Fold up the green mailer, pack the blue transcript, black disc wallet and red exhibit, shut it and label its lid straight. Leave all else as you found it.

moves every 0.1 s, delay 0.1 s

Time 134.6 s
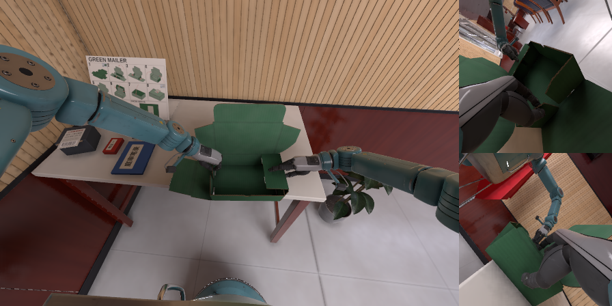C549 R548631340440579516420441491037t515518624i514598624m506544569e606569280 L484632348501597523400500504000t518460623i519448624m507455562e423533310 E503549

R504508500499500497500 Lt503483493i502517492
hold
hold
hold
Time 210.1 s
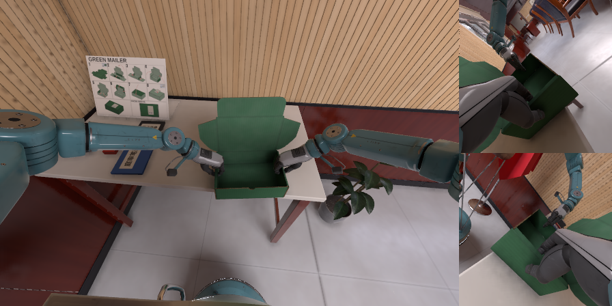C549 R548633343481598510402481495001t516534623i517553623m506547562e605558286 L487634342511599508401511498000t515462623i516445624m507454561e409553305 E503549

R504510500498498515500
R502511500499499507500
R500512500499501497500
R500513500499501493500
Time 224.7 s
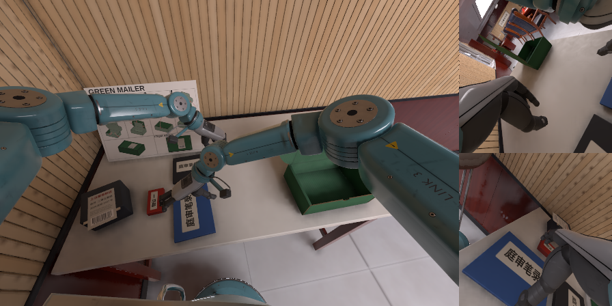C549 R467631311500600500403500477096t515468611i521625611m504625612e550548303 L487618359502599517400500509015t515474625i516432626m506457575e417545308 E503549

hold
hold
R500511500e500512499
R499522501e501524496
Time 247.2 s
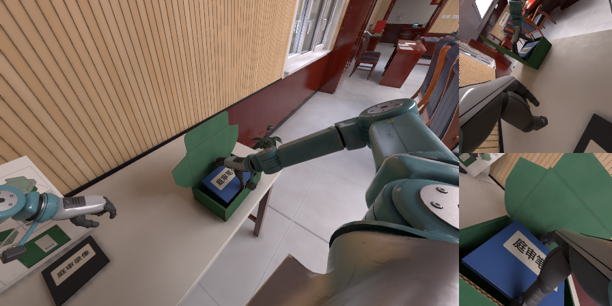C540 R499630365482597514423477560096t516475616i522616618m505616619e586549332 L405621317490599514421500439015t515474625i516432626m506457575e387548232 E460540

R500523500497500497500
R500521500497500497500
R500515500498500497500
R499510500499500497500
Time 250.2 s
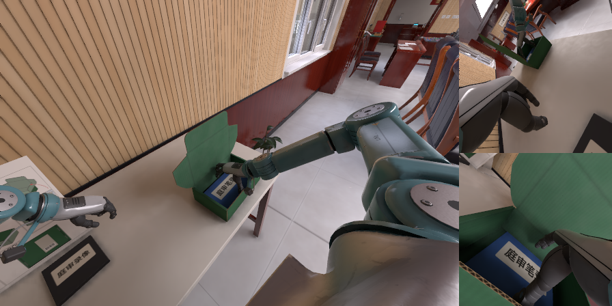C540 R499637366483598513423479560096t515487621i521600625m504610621e583552334 L405621317490599514421500439015t515474625i516432626m506457575e387548232 E460540

Rt500502502i500503500m500493504
Ri500499501m500495503
R500500500t500506503i500498501m500496502
Ri500501500m500501500
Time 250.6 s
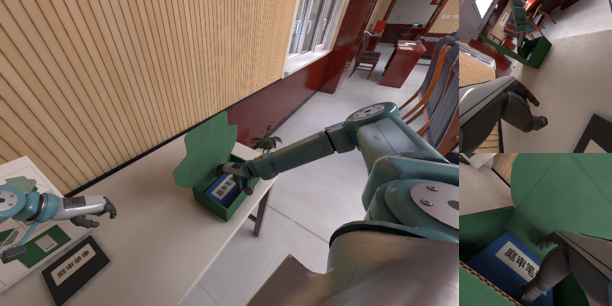C540 R499637366483598513423479560096t515487622i521605624m504607625e583552334 L405621317490599514421500439015t515474625i516432626m506457575e387548232 E460540

R500501500t500508502i500496501m500498500
Rt500502501i500499501m500497501
Rt500505502i500497501m500498501
Rt500497499i500503499m500499500
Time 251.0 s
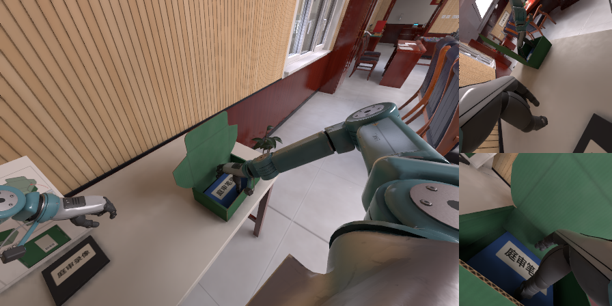C540 R499637366483598513423479560096t515492624i521602625m504604626e583552334 L405621317490599514421500439015t515474625i516432626m506457575e387548232 E460540

hold
hold
Lt500502500i499497500
Lt500514501i499482499m500499508
Lt500535498i500462494m498476532
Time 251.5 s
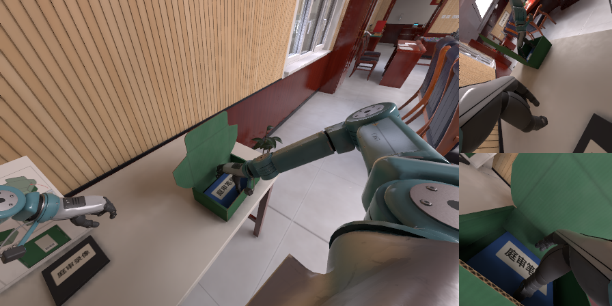C540 R499637366483598513423479560096t515490623i521602625m504604625e583552334 L405621317490599514421500439015t515474625i515432626m506457575e387548232 E460540

Lt500550489i503451487m497438539
Lt499546483i505460485m496424525
Lt500531483i503477489m499434502
Li504487492m501465492
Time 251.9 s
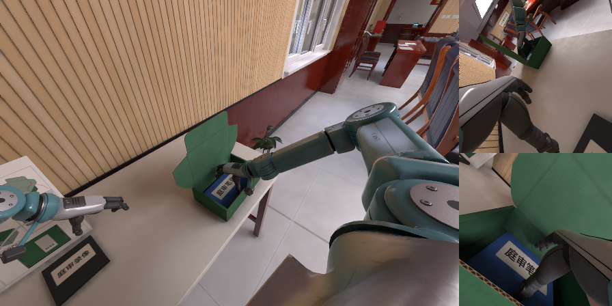C540 R499637366483598513423479560096t515490623i521602625m504604625e583552334 L405621317490599514421500439096t515522618i517383615m503405616e387548232 E460540

hold
Lt501502498i502496497
R501490500500500501500 L494504494499498499500t501497502i501501501m501500500
R501471500501500502500 L482511480497493497500t500492505i500507504m500504502
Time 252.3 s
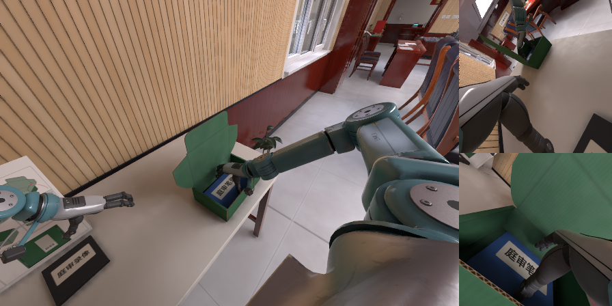C540 R499637366483598513423479560096t515490623i521602625m504604625e583552334 L405621317490599514421500439096t515536607i521371608m504370609e387548232 E460540

R502455498502500503500 L473517469495488495500t500496503i500504503m500504503
R504450497502500502500 L469519466495487495500t500495503i500504502m500503501
R504460497501500501500 L469519466495487495500t500502499i500499500m500500501
R502480498 L469519466495487494500t500499501i500501501m500501501
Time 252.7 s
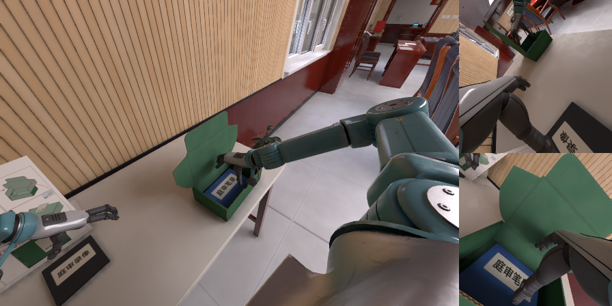C540 R500621366480597516424475560096t515490623i521602625m504604625e591547329 L395627306494600507430501428096t515531611i521375611m504374611e383550223 E460540

L475515473495490495500t500492505i500506504m500504502
L487508486497495498500t500501500i500499500m500500501
Li500498499m500499500
hold
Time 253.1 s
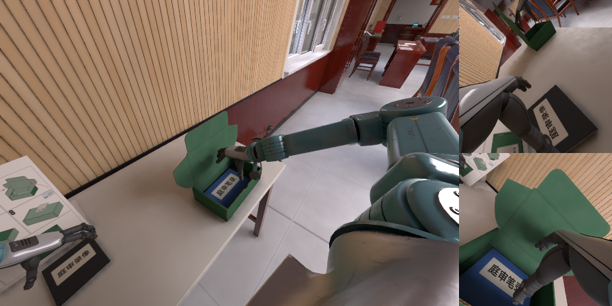C540 R500616365480597516424475560096t515490623i521602625m504604625e593546327 L385633295500600500441500419096t515528613i521377612m504375612e380553215 E460540

hold
L500500500 E506500
E526501
E557503
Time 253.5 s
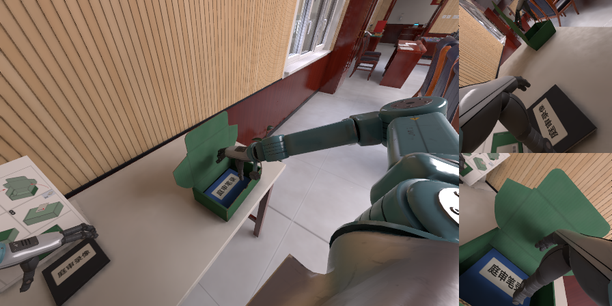C540 R501616365480597516424475560096t515490623i521602625m504604625e594546327 L385633295500600500441500419096t515532611i521375611m504374612e380553215 E461540

E590505
E617507
E634508
E639509
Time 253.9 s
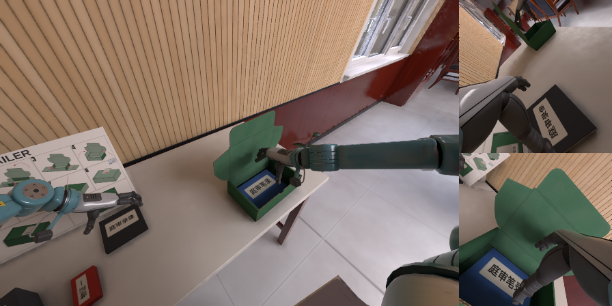C541 R545615357486597521448475582096t515490623i521602625m504604625e620545290 L413633329500600500418500443096t515532611i521375611m504374612e382553255 E480541

E630508
E609507
E577505
hold
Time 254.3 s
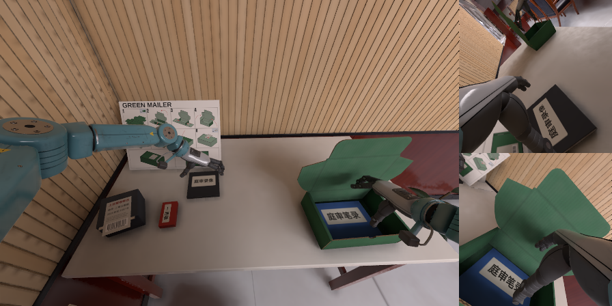C543 R606615311500597525501475597096t515490623i521602625m504604625e632545215 L480632360500600500400500498096t515532611i521375611m504374612e414552316 E513543

hold
hold
hold
hold
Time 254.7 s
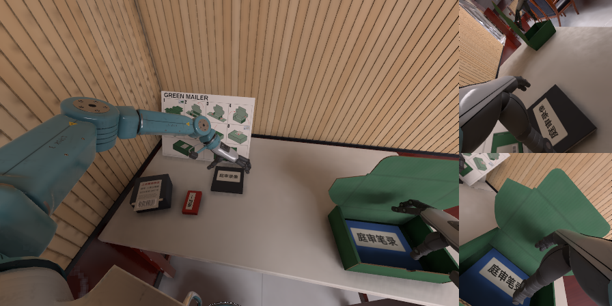C544 R616615295504597525515475595096t515490623i521602625m504604625e628544195 L499632362500600500401500512096t515532611i521375611m504374612e427552327 E521544

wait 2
L500512500
L500523500
Rt501500500 L501528500
L501527500
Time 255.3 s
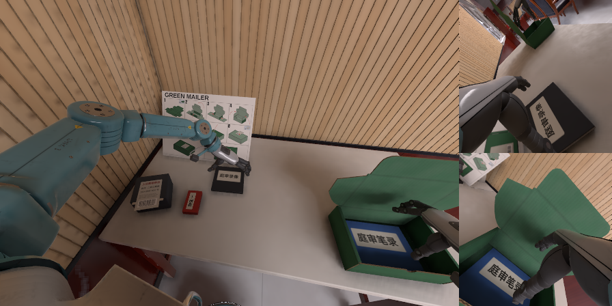C544 R616615295504597525516475595096t515490623i521602625m504604625e628544195 L499637362500600500401500512096t515532611i521375611m504374612e429555327 E522544

Rt500500501 L500523499
L500517499t500497502i500502502m500503502
Lt500495504i500505504m500505504
L500501500t500493505i500507506m500507506
